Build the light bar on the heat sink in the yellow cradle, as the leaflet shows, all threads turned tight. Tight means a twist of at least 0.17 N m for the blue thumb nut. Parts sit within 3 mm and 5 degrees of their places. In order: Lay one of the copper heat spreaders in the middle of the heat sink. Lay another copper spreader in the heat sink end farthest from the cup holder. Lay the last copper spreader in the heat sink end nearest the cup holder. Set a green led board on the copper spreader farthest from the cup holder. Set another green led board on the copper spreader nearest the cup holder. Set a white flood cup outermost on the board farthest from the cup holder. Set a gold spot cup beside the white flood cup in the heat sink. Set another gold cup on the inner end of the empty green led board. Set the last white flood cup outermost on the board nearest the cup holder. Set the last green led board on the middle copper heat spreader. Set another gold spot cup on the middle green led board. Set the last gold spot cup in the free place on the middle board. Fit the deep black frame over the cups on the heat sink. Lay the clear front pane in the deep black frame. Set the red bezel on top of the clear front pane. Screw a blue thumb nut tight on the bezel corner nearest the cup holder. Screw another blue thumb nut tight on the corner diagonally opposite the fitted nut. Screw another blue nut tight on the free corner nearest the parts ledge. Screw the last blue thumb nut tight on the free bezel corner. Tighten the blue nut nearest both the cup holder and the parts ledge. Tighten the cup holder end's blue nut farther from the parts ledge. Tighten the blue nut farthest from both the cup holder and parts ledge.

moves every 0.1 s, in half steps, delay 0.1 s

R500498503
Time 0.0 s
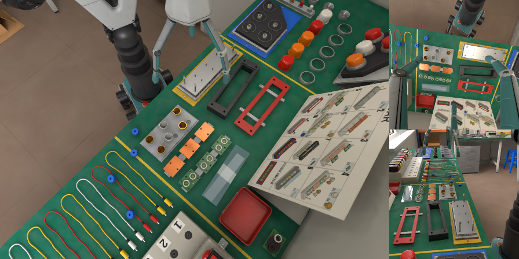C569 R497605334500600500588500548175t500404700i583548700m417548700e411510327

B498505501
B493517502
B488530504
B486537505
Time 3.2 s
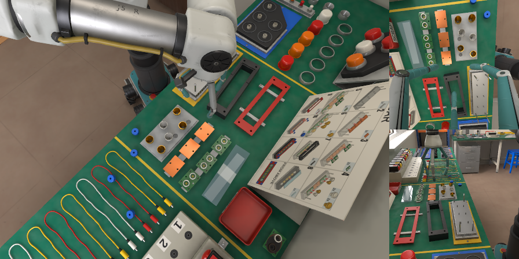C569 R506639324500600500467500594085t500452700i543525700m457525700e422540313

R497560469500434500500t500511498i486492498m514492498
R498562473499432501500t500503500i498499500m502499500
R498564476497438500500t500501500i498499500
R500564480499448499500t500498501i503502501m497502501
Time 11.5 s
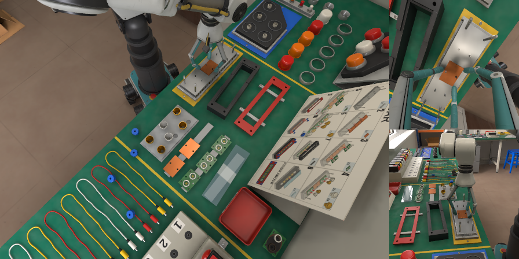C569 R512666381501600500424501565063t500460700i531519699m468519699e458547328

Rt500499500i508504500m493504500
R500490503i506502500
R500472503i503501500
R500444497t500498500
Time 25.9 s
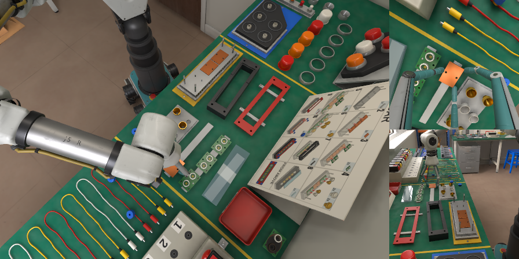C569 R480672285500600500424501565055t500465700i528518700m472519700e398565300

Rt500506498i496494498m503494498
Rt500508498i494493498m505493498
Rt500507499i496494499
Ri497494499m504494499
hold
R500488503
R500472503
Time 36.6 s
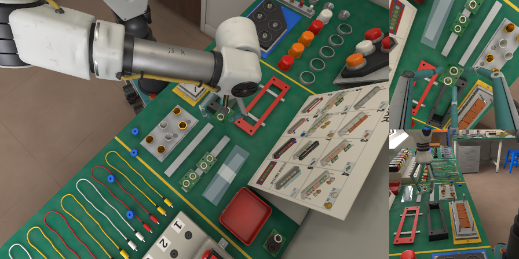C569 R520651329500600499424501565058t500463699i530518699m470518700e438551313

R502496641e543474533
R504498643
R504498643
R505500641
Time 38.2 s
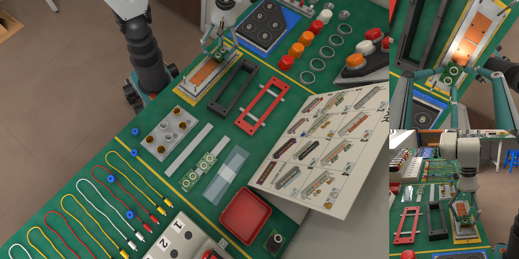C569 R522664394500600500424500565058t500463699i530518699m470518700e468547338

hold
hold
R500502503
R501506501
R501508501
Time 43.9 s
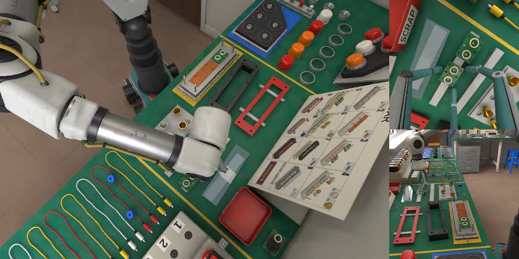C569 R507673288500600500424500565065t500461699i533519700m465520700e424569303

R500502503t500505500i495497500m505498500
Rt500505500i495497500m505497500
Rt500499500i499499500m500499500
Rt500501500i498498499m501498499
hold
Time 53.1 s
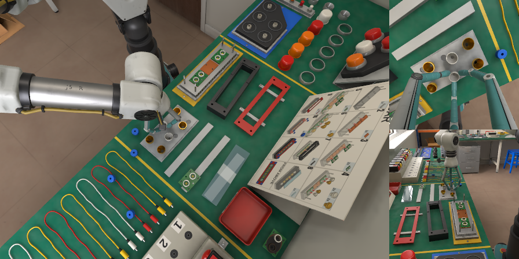C569 R471668320500600500402500517024t500482700i516510700m483510699e392560302

R515416522i497497498
R530406543
R549412570
R565432591
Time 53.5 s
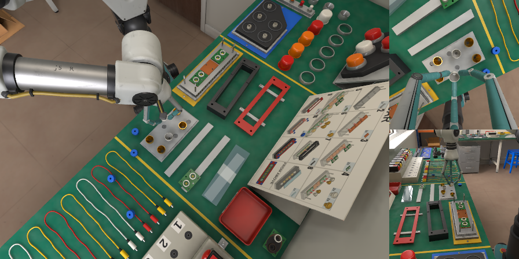C569 R475654325500600500402500517024t500482700i516509699m484510699e395552304

R577452605e598460517
R581470612e608468518
R583484613e618474525
R584492615e619482529
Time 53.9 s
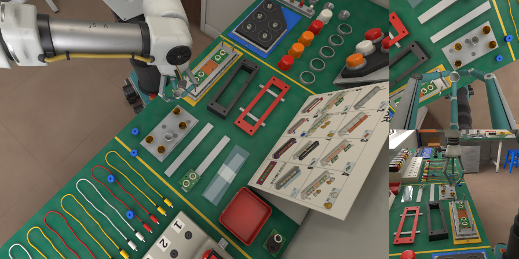C569 R488648343500600500402500517024t500482700i516509699m484510699e413545308

R584498615
R584498615
R583498613
R584498615
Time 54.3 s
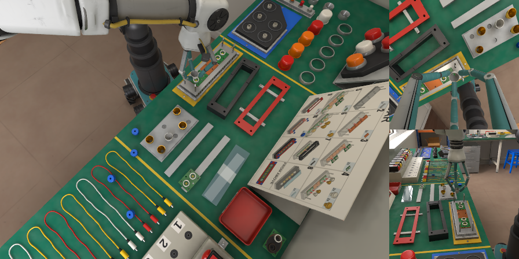C569 R504648364499600500402499517024t500482700i516509699m484510699e435543315

R584498615
R583498616e607500567
R581500615e603502575
R578510609
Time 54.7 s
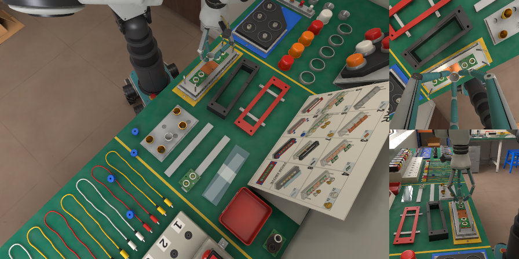C569 R516648381499600500402499517024t500482700i516509699m484510699e454543327

R570530598
R552546573
R530552543
R513544518
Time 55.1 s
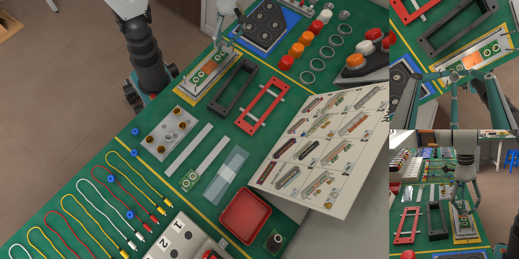C569 R526654394499600500402499517024t500482700i516509699m484510699e468547337

R503530506
R499516501
hold
hold
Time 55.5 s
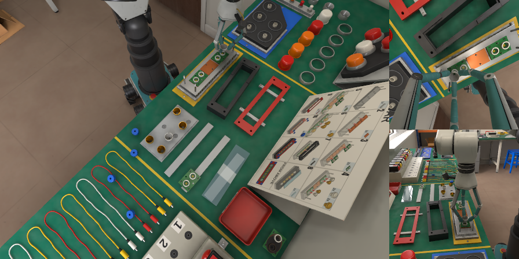C569 R527658395500600500402500517024t500482700i516509699m484510699e469550338

hold
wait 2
R500502500
R500506500
R500510500
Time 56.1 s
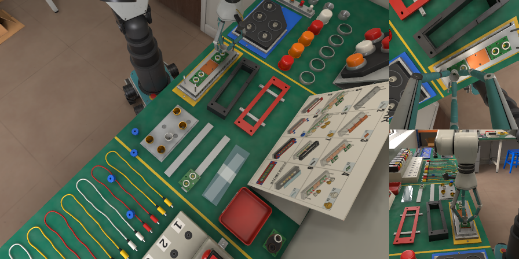C569 R527659395500600500402500517024t500482700i516509699m484510699e469550337

R500510503
R500508503
R500508503
hold
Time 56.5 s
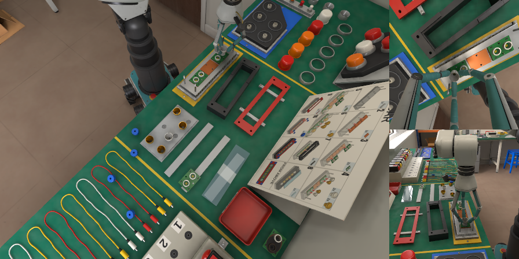C569 R527661395500600500402500517024t500482700i516509699m484510699e470551338

hold
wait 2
R500500500t500501500i499499500m501499500
R500502500t500499500i500500501m500500501
Ri501500500m499501500
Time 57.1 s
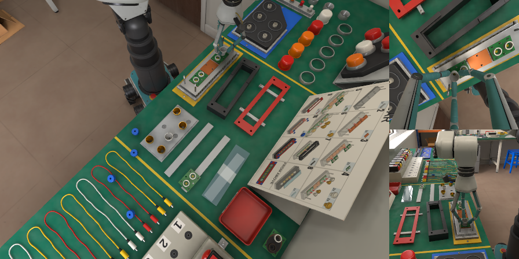C569 R527661395500600500402500517025t500482700i517510700m483510700e470551338

R500500503t500498500i501501500m499501500
Rt500498500i502501499m498501499
Rt500497500i503502500m497501500
Rt500497500i502501500m498501500
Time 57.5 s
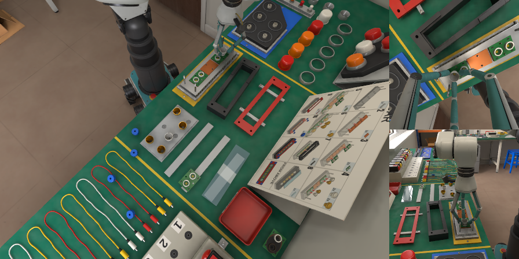C569 R527662395500600500402500517032t500478700i520511700m480511699e470551338

hold
R499488501
R499470501
R491450489t500496500i503502500m496502500
R475436468
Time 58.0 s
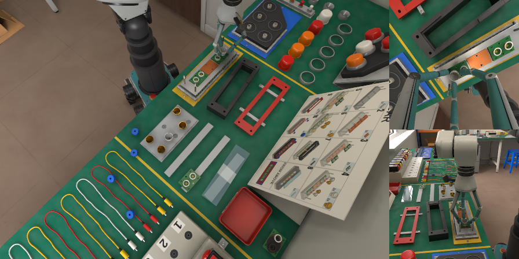C569 R527659395500600500402500517033t500477700i520511700m480512699e468549337

R454442439i503502500
R433462413
R420484395e395480421
R416496388e390490421
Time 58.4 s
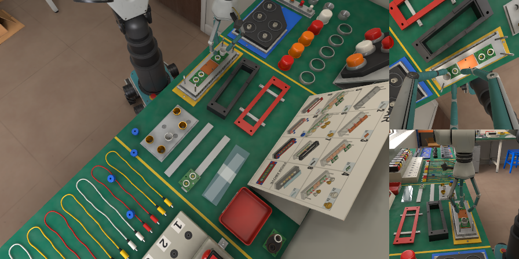C569 R517651381500600500402500517041t500473700i523513700m477514699e455545327

R416498385
R417498387
R417498387
R417500387
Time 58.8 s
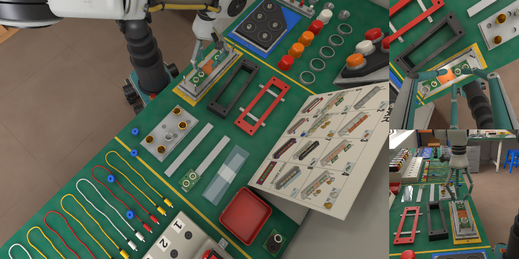C569 R505651364501600500402501517041t500473700i523513700m477514699e435544315

R416500388e373514453
R416502388e371512461
R423514395
R432536409
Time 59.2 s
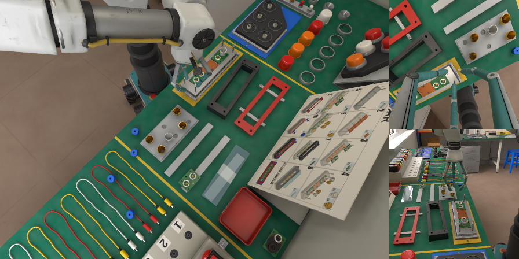C569 R491651345500600500402500517041t500473700i523513700m477514699e413547307

R451554433
R471560461
R488548483
R499530496
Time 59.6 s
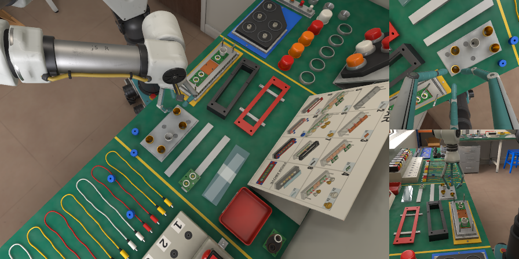C569 R482661333500600500402500517041t500473700i523513700m477514699e406553304

R501514501
hold
hold
hold
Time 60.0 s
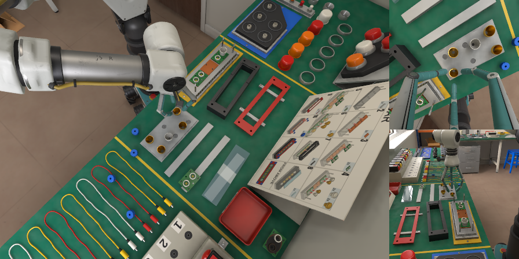C569 R482663333500600500402500517041t500473700i523513700m477514699e407554304

R501510504
R501522504
R501532504
R501530501t500504500i497498500m502499500
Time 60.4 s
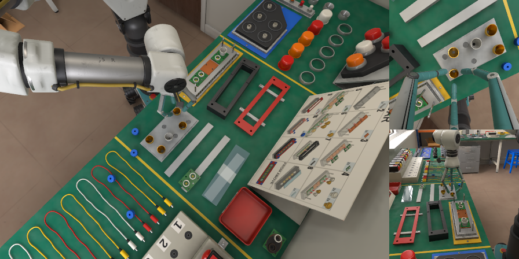C569 R483667333500600500402500517041t500473700i523513700m477514699e408555303

R501524501t500506500i495497500m504498500
R501516501t500506500
Rt500506500i495497500m504498500
R500502503t500506500i495497500m504498500
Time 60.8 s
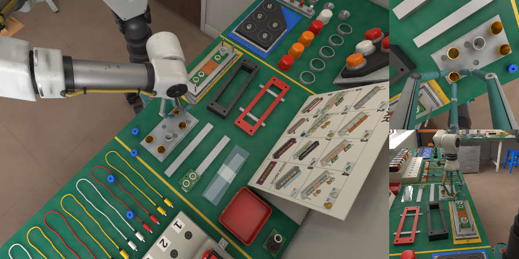C569 R483670333500600500402500517028t500481700i517510700m481511699e409558303

R500500503t500506500m504497500
Rt500501500i499500500m504497500e497498500
Rt500503499i497498499m501499500
Rt500504498i496498498m502499499
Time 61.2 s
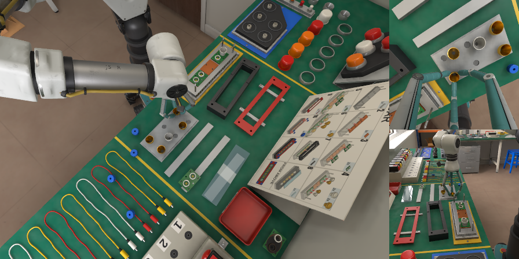C569 R483670333500600500402500517025t500483700i516510700m483510700e409557303

hold
Rm503499499
R500488503i497497499
R500470503
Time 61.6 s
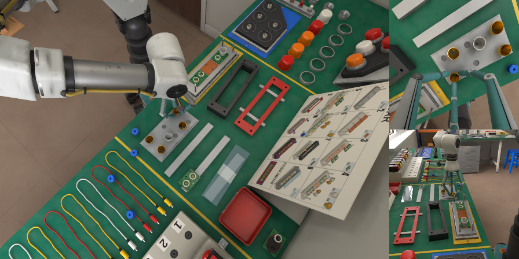C569 R483669333500600500402500517024t500484699i516510699m483510700e409557303

R504440507
R509410514
R522396532t500502500i496499500m503498499e500448520
R538402556e524444524
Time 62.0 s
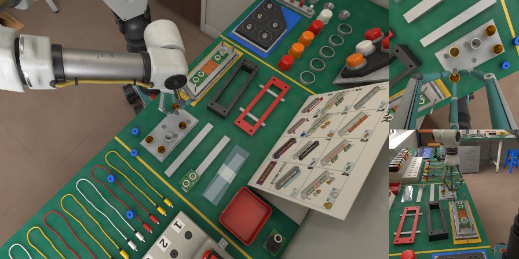C569 R484657335500600500402500517024t500484699i516509699m483511700e407551305

R557426582
R571458602500500500500
R580482613
R583494619
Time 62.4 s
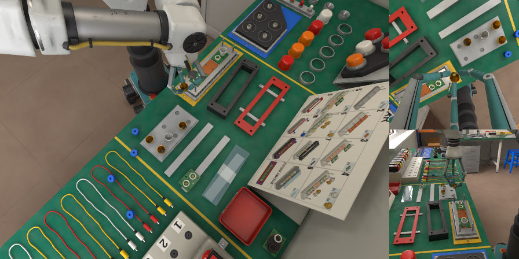C569 R494648349500600500402500517024t500484700i516509700m482511700e422544310

R581498620e620486549
R583498619
R581498617
R581500620i496500499
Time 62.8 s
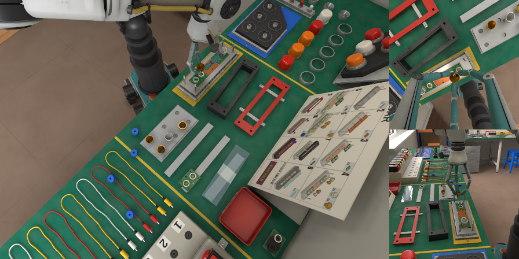C569 R508648369500600500402500517024t500484700i516509700m482511700e443542320

R577512613
R568530602
R552546578i496498499
R530552546
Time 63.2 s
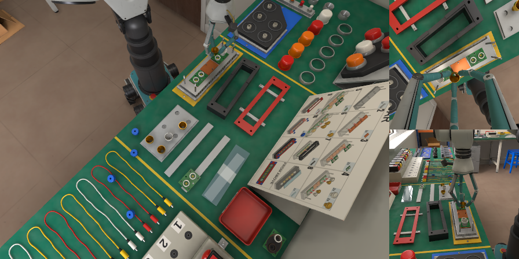C569 R520652387499600500402500517024t500484700i515510700m482511700e460545331

R513546518
R501530504
R500516500
hold
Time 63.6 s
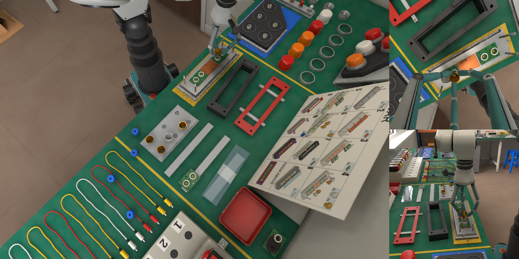C569 R522658389500600500402500517024t500484700i515509700m482511700e464548333

hold
hold
R500502500
R500508500
R500510500
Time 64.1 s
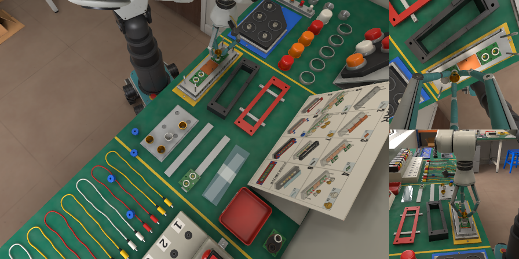C569 R522659389500600500402500517024t500484700i515509700m482511700e464549332

R501510501
R500508503
R500508503
hold
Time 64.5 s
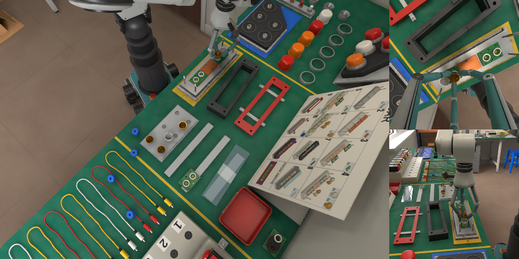C569 R522661389500600500402500517024t500484700i515509700m482511700e464550332

hold
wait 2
R500502503t500501499i498499499m502499499
Rt500501500i500500501m500500501
Rt500499500i501501500m499500500
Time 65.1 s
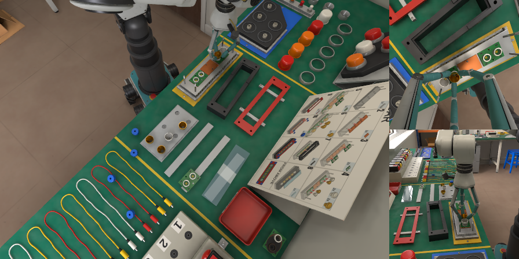C569 R522662389500600500402500517024t500484699i516510700m482511700e465550332

R501500501t500498500i502501500m498501500
Rt500497500i502501499
Rt500497500i503502500m497502500
Rt500495500i503502500
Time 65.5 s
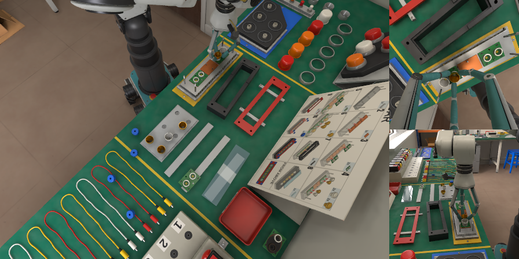C569 R522662389500600500402500517029t500482699i518511700m480512700e465550332

Ri502501500m500500499
R499488501m502499500
R499470501
R493450490t500496500i503501499m498501500
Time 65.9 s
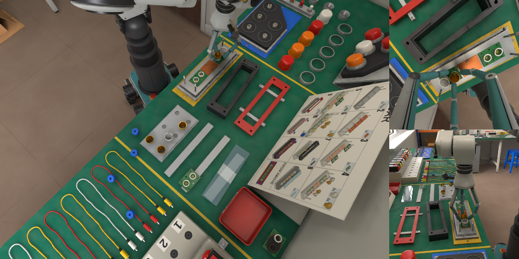C569 R522660388500600500402500517033t500477699i520512700m480512700e464549332

R481436465e454466478
R466440434
R452460403
R443482384
